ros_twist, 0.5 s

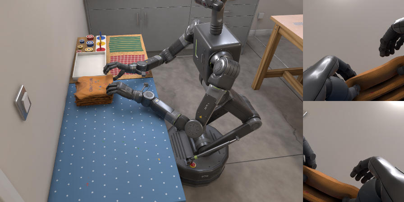R 613 -71 900, 83 38 -41, 44 2 90, 46, tips 16 17 124, 21 77 125, 4 77 125, -13 78 122, -28 80 109. L 609 40 882, 83 -37 -41, -44 1 -90, 3, tips 17 -41 123, 21 -59 125, 4 -59 124, -13 -55 122, -27 -56 109. Base. Camera 546 1095 1714, -12 -74 -66, -99 15 2

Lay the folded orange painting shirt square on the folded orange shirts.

right_twist: {linear: {x: -0.049, y: -0.019, z: 0.000}, angular: {x: 0.01, y: 0.01, z: 0.00}}
right_gripper: {position: 0.047}
right_thumb: {thumb_x: 0.000, thumb_y: 0.000, thumb_z: 0.000}
right_index: {index_x: 0.000, index_y: 0.000, index_z: 0.000}
right_middle: {middle_x: 0.000, middle_y: 0.000, middle_z: 0.000}
right_ring: {ring_x: 0.000, ring_y: 0.000, ring_z: 0.000}
right_little: {little_x: 0.000, little_y: 0.000, little_z: 0.000}
left_twist: {linear: {x: 0.000, y: 0.000, z: 0.000}, angular: {x: 0.00, y: 0.00, z: 0.00}}
left_gripper: {position: 0.000}
left_thumb: {thumb_x: 0.000, thumb_y: 0.000, thumb_z: 0.000}
left_index: {index_x: 0.000, index_y: 0.000, index_z: 0.000}
left_middle: {middle_x: 0.000, middle_y: 0.000, middle_z: 0.000}
left_ring: {ring_x: 0.000, ring_y: 0.000, ring_z: 0.000}
left_little: {little_x: 0.000, little_y: 0.000, little_z: 0.000}
cmd_vel: {linear: {x: 0.000, y: 0.000}, angular: {z: 0.000}}
